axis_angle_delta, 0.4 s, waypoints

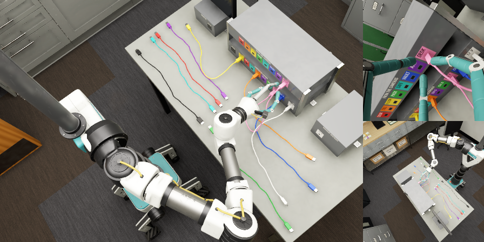R 649 -237 206, 92 9 -37, -37 -3 -93, 30, tips 0 -22 199, 18 10 199, -18 11 199. Base. Camera 144 -611 1428, 11 38 -92, 79 -60 -15

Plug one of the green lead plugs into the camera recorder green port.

position: -5.9 0.8 0.4; rotation: -0.03 0.05 1.00 30.5; gripper: 3.0; thumb: 0.0 0.0 0.0; index: -0.1 0.0 0.0; middle: 0.0 0.0 0.0
